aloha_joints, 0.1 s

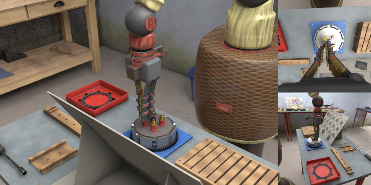R joints 17 10 39 101 1 29 -8, 487 -137 97, 0 0 -100, 17 99 0, 6. Torso joints 271. Camera 1154 331 620, -71 -51 -49, -57 82 -3
[0.296, 0.175, 0.688, 1.769, 0.010, 0.510, -0.133, 0.05, 0.271]

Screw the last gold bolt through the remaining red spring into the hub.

[0.293, 0.178, 0.687, 1.768, -0.002, 0.513, 0.421, 0.00, 0.271]
